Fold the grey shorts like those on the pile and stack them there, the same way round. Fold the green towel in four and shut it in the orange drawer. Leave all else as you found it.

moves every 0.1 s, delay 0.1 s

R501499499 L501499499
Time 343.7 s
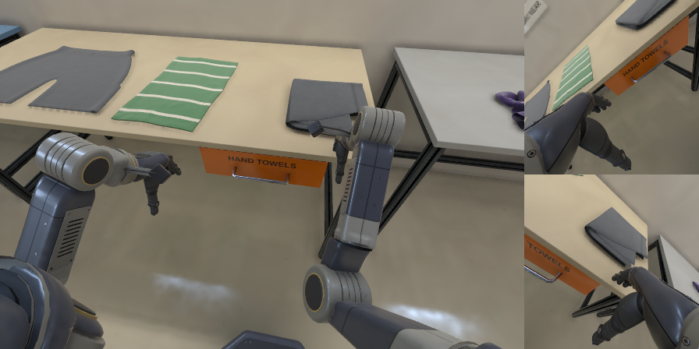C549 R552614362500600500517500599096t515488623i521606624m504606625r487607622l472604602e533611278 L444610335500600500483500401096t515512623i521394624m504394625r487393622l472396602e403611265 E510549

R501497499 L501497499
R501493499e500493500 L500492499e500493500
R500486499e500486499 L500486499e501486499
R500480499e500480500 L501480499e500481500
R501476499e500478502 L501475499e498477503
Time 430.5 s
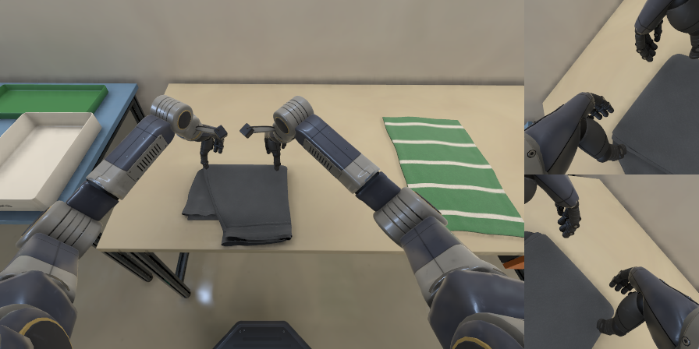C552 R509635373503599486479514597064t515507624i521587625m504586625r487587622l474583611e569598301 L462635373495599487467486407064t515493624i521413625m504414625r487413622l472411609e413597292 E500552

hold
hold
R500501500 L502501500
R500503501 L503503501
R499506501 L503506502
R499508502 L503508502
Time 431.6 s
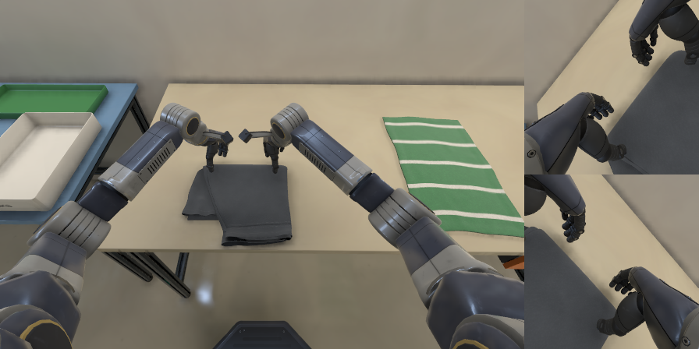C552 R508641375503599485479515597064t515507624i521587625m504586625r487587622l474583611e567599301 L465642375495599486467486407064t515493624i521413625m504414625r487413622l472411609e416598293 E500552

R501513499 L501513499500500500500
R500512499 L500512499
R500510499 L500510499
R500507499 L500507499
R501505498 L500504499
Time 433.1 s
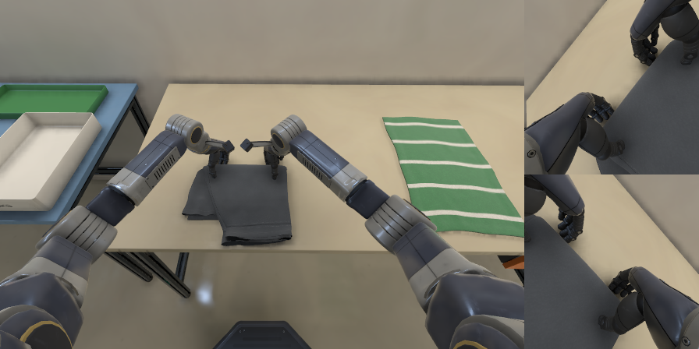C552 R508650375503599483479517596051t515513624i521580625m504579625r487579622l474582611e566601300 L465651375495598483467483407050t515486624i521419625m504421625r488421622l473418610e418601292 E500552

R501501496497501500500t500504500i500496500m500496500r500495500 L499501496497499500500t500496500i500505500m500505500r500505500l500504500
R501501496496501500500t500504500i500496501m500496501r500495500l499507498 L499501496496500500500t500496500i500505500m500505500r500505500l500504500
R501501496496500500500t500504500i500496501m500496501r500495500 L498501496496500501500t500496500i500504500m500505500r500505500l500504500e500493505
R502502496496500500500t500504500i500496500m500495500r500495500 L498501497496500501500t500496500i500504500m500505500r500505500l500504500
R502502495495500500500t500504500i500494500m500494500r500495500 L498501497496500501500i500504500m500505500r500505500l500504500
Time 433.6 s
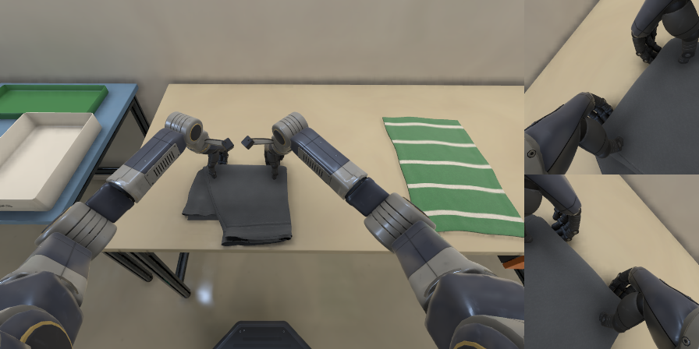C552 R509650373501597477480522595039t515519624i521574626m504572626r487571622l473590609e565601300 L464651373495597477467477408037t515480624i521426625m504430625r488429622l472424609e418599293 E500552

R501502495495500499500t500504500i500495500m500494500r500495500 L499501496495500501500t500496500i500504500m500505500r500505500l500504500
R501502496495500499500t500504500i500496500m500494500r500494500 L499501496494499501500i500504500m500505500r500505500l500504500
R502502496494501499500t500504500i500495500m500494500r500494500 L499501496494499501500t500496500i500503500m500505500r500505500l500504500
R502502496493501500500t500505500i500495500m500494500r500494500 L499501497494500501500t500496500i500503501m500505500r500505500l500505500
R502501495495500500500t500505499i500496500m500494499r500494500 L499500496496500501500t499496500i500503501m500505500r500505500l500505500
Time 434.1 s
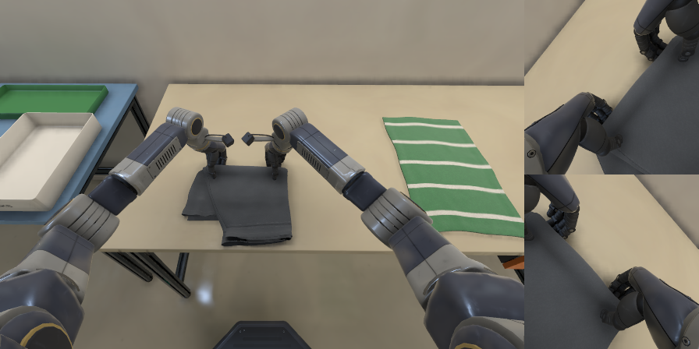C552 R509651372502595469481531593026t515524625i521566625m504563626r488563622l473590609e563599302 L463651372495595468468468411025t516475624i521432625m504437625r488437622l472431610e419597296 E500552

Rt500505499i500496500m500494499r500494500 L499500496t499496500i500503501m500506500r500505500l500506500
R501499496t499505500i500496501m500494500r500494500 L498500495499500500500t499496500i500505500m500506500r500505500l500506500
R502499495500501501500i500496500m500495500r500494499 L498499495499500499500t500495500i500506500m500506500r500506500l500506500
R502499496t500504500i500494500m500495500r500494499 Lt500495500i500507500m500506500r500506500l500506500
R501498497t500505500i500493500m500494500r500494500 L499498497t500495500i500507499m500507499r500506500l500506500
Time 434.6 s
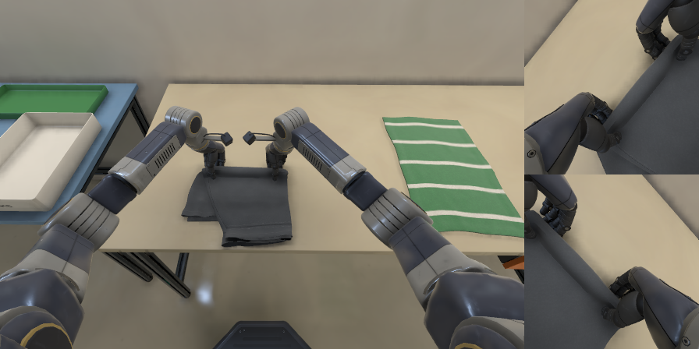C552 R510651370501594466481534592015t515529625i521561626m504556626r488555622l472590609e564599302 L463651370495594466468466412014t515470624i521438626m504444626r487444622l472439610e419597296 E500552

Rt500506500m500494500r500495500 Lt499494500i500508499m500507499r500506500l501506500
Rt500506499i500492499m500493499r500495500 L500500499t499493499i500507499m500507499r500505499l501506500
R501500499t500508499i500491498 Lt499497499i500507499l500506500
Rt500504499 Li500508499m501503499
Rt500511497m501496498 Lt500489497i500505498m501505497r500501500
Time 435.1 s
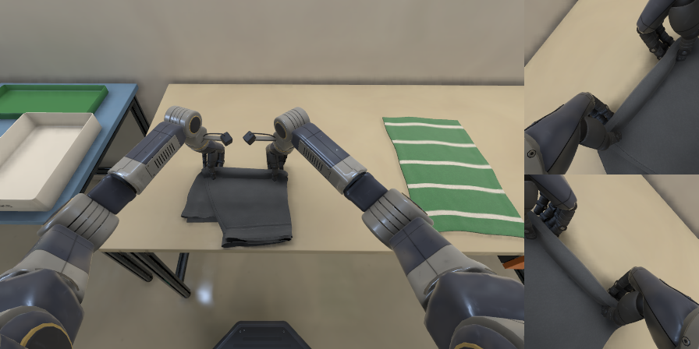C552 R510650370500594466481534592007t516530626i521553626m504550627r487548622l472590609e564599301 L463650370495594465468466412007t516470626i521445626m503450627r487452621l472449610e419597296 E500552

Rt501524492i499488495m501492496 Lt501476493i499510495m501507496
Rt503534486i498483492m501490494l500499500 Lt502465487i498516492m501510495
Rt503536485i497482492m501489494 Lt503463484i498517491m502511494
hold
Ri498482492
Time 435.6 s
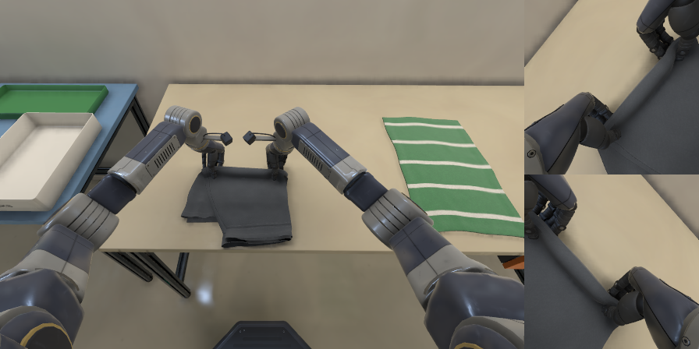C552 R510650370500594466481534592003t516532625i522551626m504550626r488547622l472586610e564599302 L463650370495594465468466412002t516466625i521446626m502451626r487453622l472451610e419597297 E500552

hold
Rm501488494
hold
L500500499
R501498499e503497502 L500498499501500500500
R501494498501500500500 L500495498502499500500
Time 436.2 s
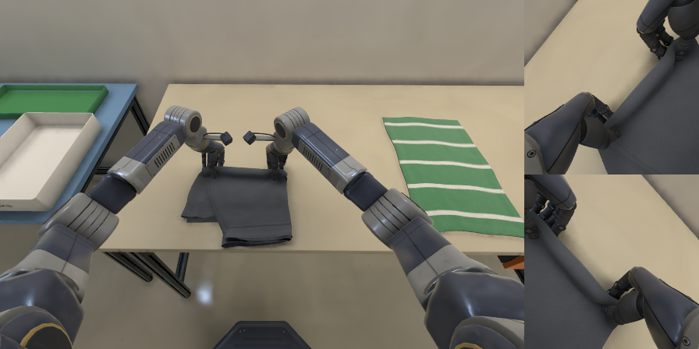C552 R510650370500594466481534592003t517533625i522551626m506550627r488547622l472586610e564599302 L463650370495594465468466412002t517465625i522446626m502451626r487453622l472451610e419596296 E500552

R501490498503500501500 L500491497503500499500
R501487497504500501500 L499486496503500499500
R501483496504500501500 L500482495504500499500
R501480495504500501500 L500480495505500498500
R500477493505500501500 L500477493505500498500
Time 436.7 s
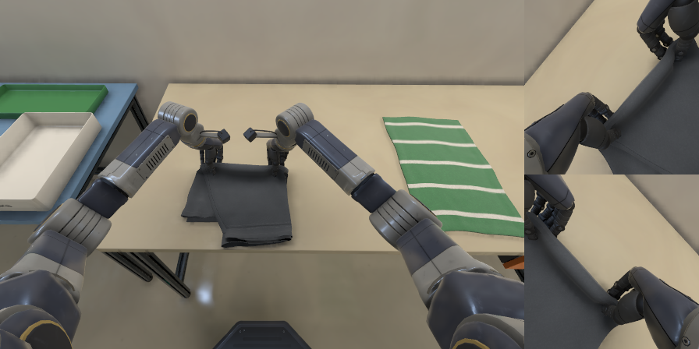C552 R510643369499596471480528594003t517533625i522551626m506550627r488547622l472586610e567599301 L463643368497596471468472410002t517465625i522446626m502451626r487453622l472451610e416597294 E500552

R501476492506500501500 L500475492505500498500e489498494
R501475492506499501500 L500475491505500498500
R501475491505499501500 L500475491505501498500
R501476490504500501500 L500476490504501498500
R501477489503500501500 L500477488503501498500
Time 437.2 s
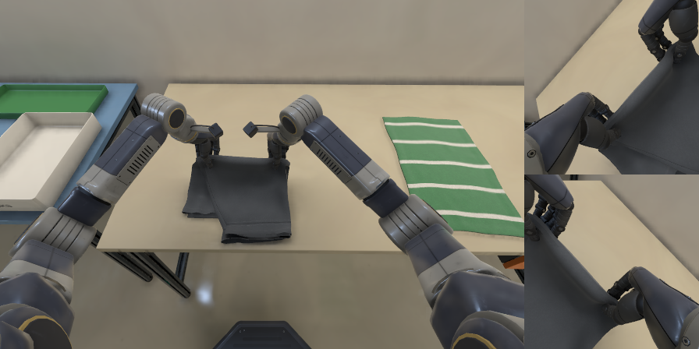C552 R510630365497598482479517596003t517533625i522551626m506550627r488547622l472586610e572600299 L463630365500598481466482408002t517465625i522446626m502450626r487453622l472451610e410598290 E500552

R500477488503500501500e507496500 L500477488503501499500
R500477487504500501500 L499476487504501499500
R501477486504500501500 L500476487504501498500
R501477486504500501500 L500478486503501498500
R501477487503500500500 L500477487503501499500e493495498
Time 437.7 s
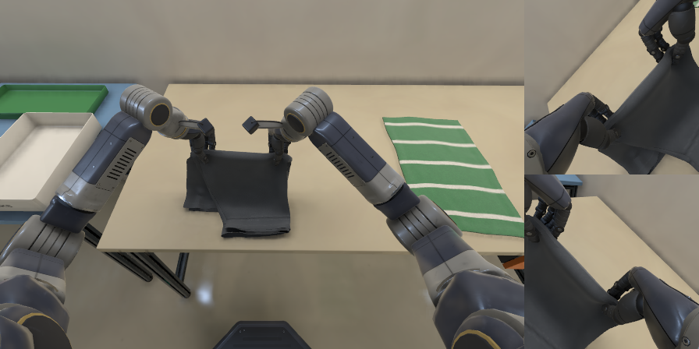C552 R510618359495599489479510597003t517533625i522551626m506550627r488547622l472586610e575600298 L463618358503599488464490407002t517465625i522446626m502450627r487453622l472451610e407598286 E500552

R501477487503500500500 L500477487503501499500e493493499
R500478486503500501500 L500477487502501499500
R500478486502500501500 L500478486502501499500
R501477486502500500500 L500478486502501499500
R501477486502500500500 L500477486502501499500
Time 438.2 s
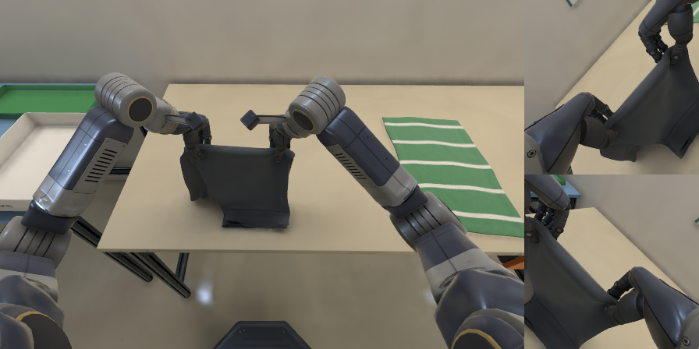C552 R510606352494600495480504598003t517533625i522551626m506550627r488547622l472586610e576598299 L463606352504600493462496407001t517465625i522446626m502450627r487453622l472451610e403596285 E500552

R500478487501500501500e502490507 L500477487502502499500
R500477488502499501500 L500477488
R501476490 L501476490501501499500
R501476491502500500500 L501475492502501499500
R501477493502500500500 L500477494502501499500e495487505
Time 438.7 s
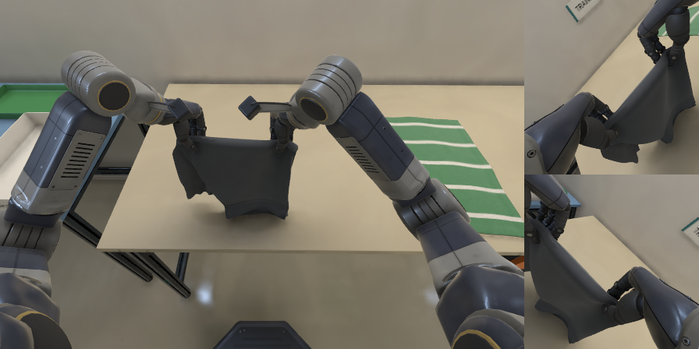C552 R510593346493600498479500598003t517533625i522552626m506550627r488547622l472586610e576592303 L463593346506600497460500408001t517465625i522446626m502450627r487453622l472451610e401591287 E500552

R500480495502500501500 L500480495502500499500
R500483497e501487506 L500482496
R501486497501500500500e505486506 L501486497501500499500
R502490498501500500500e506488504 L501490498
R501493499e505491502 L500493498
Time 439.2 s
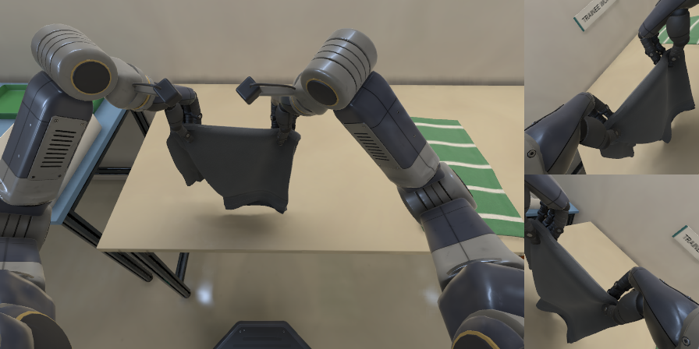C552 R510584344493600502479497598003t517533625i522552626m506550627r487547622l472586610e576585306 L463584344508600500460503408001t517465625i522445626m501450627r487453622l472451610e400585289 E500552

Re503494501 L500496499
hold
hold
L501499499501500500500
hold
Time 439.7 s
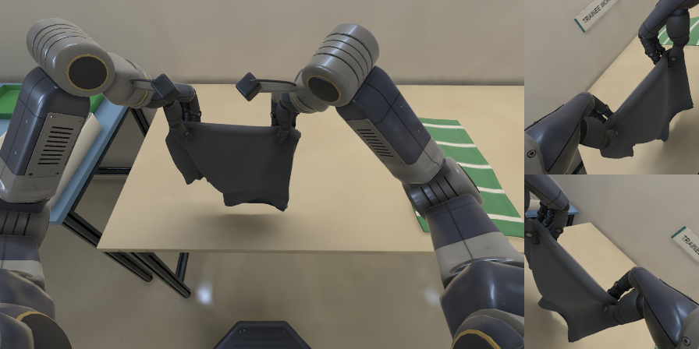C552 R510583345493600502479497598003t517533625i522552626m506550627r487547622l472587610e578583307 L463583345508600500460503408001t517465625i522445626m502450627r487453622l472451610e400585290 E500552

L500499498
hold
hold
hold
B500498500
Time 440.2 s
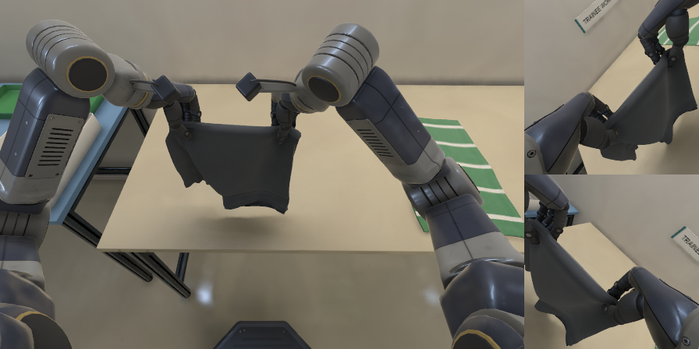C552 R510583345493600502479497598003t517533625i522552626m506550627r487547622l472587610e578583307 L463583344507600501460504408001t517465625i522445626m501450627r487453622l472451610e400585290 E500552

B499495501
B498492502
B497488503
R502498498 B496484504
B495481504
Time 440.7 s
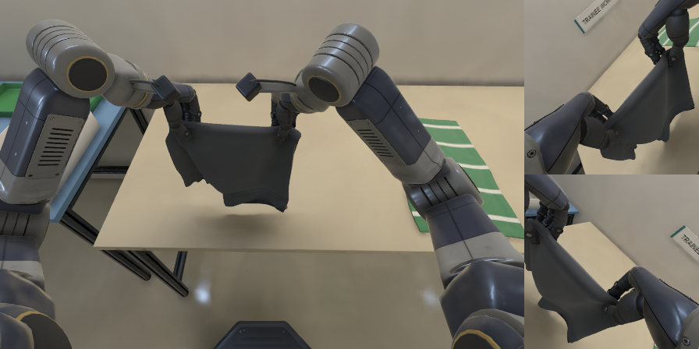C552 R510583344493600502479497598003t517533625i522552626m506550627r487547622l472587610e578583307 L463583344508600500460503408001t517465625i522445626m501450627r487453622l472451610e399585290 E500552

B494478505
B493474506
B492471507
B492468507
L502498499 B491464508
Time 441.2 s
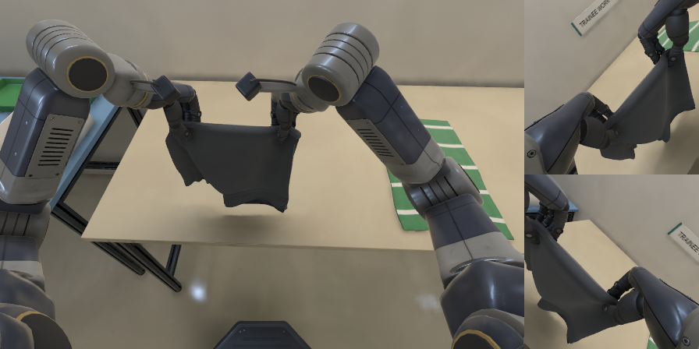C552 R510583344493600502479497598003t517533625i522552626m506550627r487547622l472587610e577583307 L463583344508600501460504408001t517465625i522445626m501450627r487453622l472451610e398585290 E500552

B490461509
B489458510
B489455510
B489453511
B488450512
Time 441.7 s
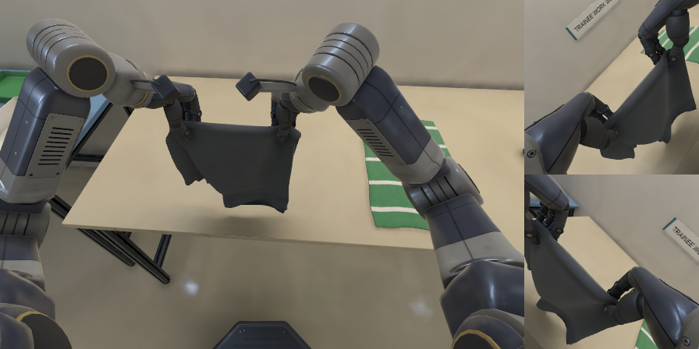C552 R510582345493600502479497598003t517533625i522552626m506550627r487547622l472587610e576583308 L463582345508600501460504408001t517465625i522446626m501450627r487453622l472451610e398585291 E500552

B487447512
B486445513
B486443513
B485441513
B485439514
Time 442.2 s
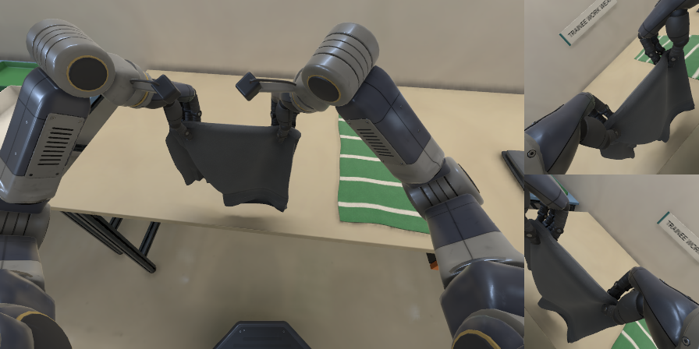C552 R510582345493600502479497598003t517533625i522552626m506550627r487547622l472587610e575583308 L463582345508600501460504408001t517465625i522446626m501450627r487453622l472451610e397585291 E500552

B485437515
B484435515
B483433515
B483432516
B483431516
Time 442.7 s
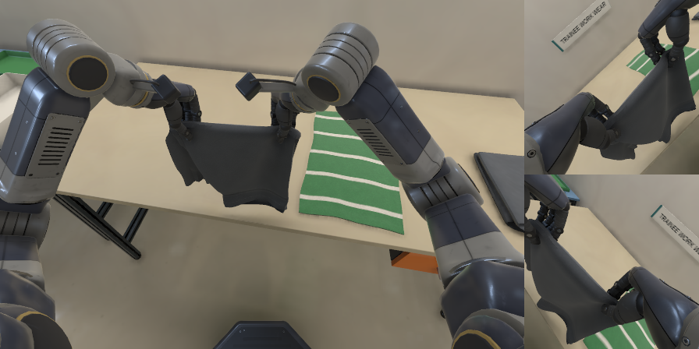C552 R510583345493600502479497598003t517533625i522552626m506550627r487547622l472587610e575583308 L463583345508600501460504408001t517465625i522446626m501450627r487453622l472451610e397585292 E500552

B483430516
R501499499 L500499499 B483429516
B483429517
B483428517
B482428516
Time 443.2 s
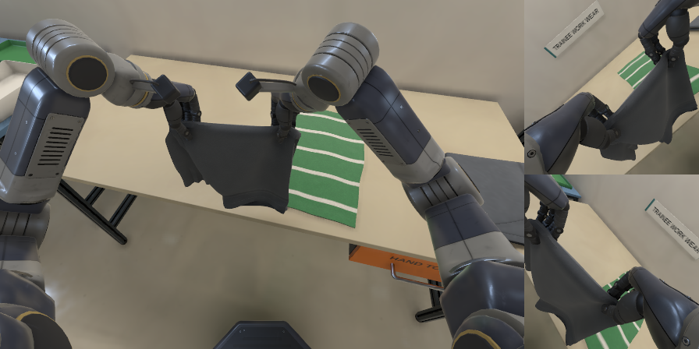C552 R510582345493600502479497598003t517533625i522552626m506550627r487547622l472587610e574583308 L463582345507600501460503408001t517465625i522445626m501450627r487453622l472451610e396585292 E500552

B482428516
B482428517
B483428517
B483429516
B483429516
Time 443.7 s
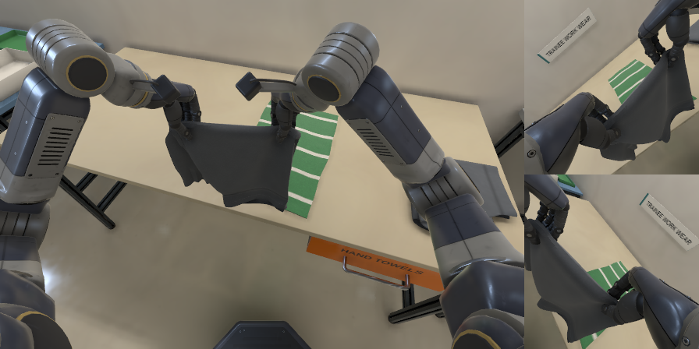C552 R510582345493600502479497598002t518533625i522552626m506550627r487547622l472587610e574583308 L463582345507600501460504408001t517465625i522446626m501450627r487453622l472451610e396585292 E500552

B483430516
B483431516
B483433516
B484434516
B484435515
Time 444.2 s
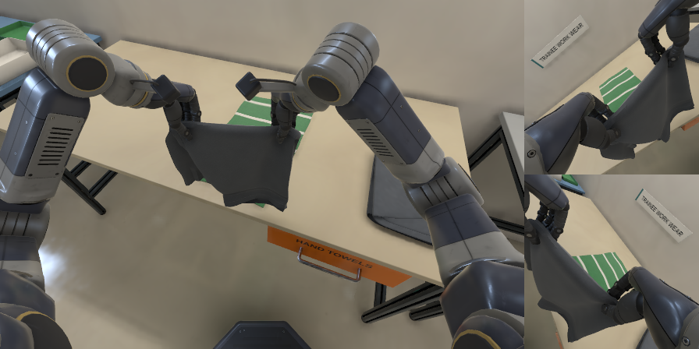C552 R510582345493600502479497598002t518533625i522552626m506550627r487547622l472587610e574583308 L463582345507600501460503408001t517465625i522446626m501450627r487453622l472451610e396585292 E500552

B484436514
B485438514
B486441514
B486443513
B486445513
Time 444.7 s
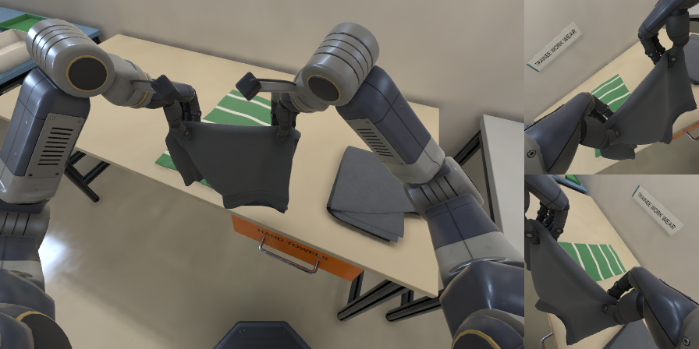C552 R510582345493600502479497598002t518533625i522552626m506550627r487547622l472587610e575583308 L463582345507600501460503408001t517465625i522446626m501450627r487453622l472451610e396585291 E500552

B487447512
B487450511
B488453511
B489455511
B490458510
